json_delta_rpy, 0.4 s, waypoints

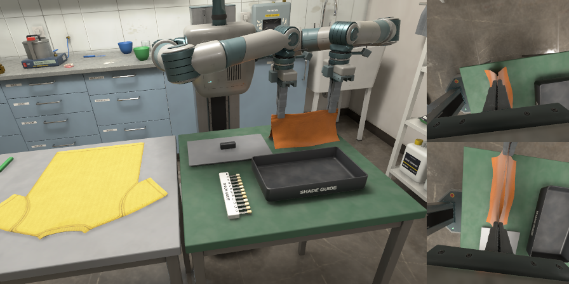R 447 136 117, 0 0 -100, 100 -5 0, 2. L 454 327 116, 1 0 -100, 100 -4 1, 2. Base. Camera 1315 -240 524, -87 13 -48, 17 98 -5

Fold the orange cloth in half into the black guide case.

{"right": {"position": {"x": 38.2, "y": -23.3, "z": 73.8}, "rotation": {"roll": -0.1, "pitch": 0.1, "yaw": 0.1}, "grip": 0.03}, "left": {"position": {"x": 38.8, "y": -23.0, "z": 74.2}, "rotation": {"roll": 0.1, "pitch": 0.2, "yaw": 0.0}, "grip": 0.03}, "base": {"forward": -0.1, "left": 0.0, "turn_left": 0.0}}
